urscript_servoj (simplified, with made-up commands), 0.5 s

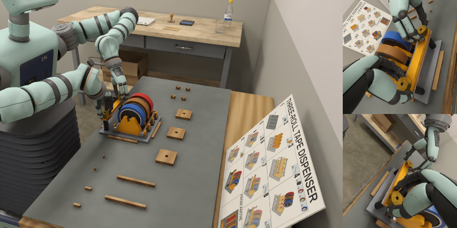R joints 101 69 -75 122 121 -58 3, 446 -65 99, 0 -1 -100, 9 100 -1, 31, tips 12 18 104, 20 61 106, 6 61 106. L joints 109 67 -82 136 85 -73 89, 446 67 98, -1 1 -100, -83 56 1, 30, tips 13 -18 105, 20 -61 105, 5 -60 105. Torso joints 134. Base. Camera 853 -788 621, -18 82 -54, 97 25 5
right: servoj([1.7557, 1.1990, -1.3051, 2.1215, 2.1038, -1.0102, 0.0458])
right: rq_move(158)
right: set_thumb([0.012, 0.018, 0.104])
right: set_index([0.020, 0.061, 0.106])
right: set_middle([0.006, 0.061, 0.106])
left: servoj([1.9106, 1.1721, -1.4353, 2.3708, 1.4909, -1.2760, 1.5550])
left: rq_move(160)
left: set_thumb([0.013, -0.018, 0.105])
left: set_index([0.020, -0.061, 0.105])
left: set_middle([0.005, -0.060, 0.105])
set_torso([0.134])
set_base([0.000, 0.000, 0.0000])

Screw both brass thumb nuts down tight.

right: servoj([1.7204, 0.9115, -1.2063, 1.7157, 2.7972, -1.7589, -0.8156])
right: set_thumb([0.013, 0.018, 0.104])
left: servoj([2.3075, 0.8097, -1.7488, 2.2554, 1.9401, -1.8367, 2.9238])
left: rq_move(161)
set_base([0.000, 0.000, -0.0001])
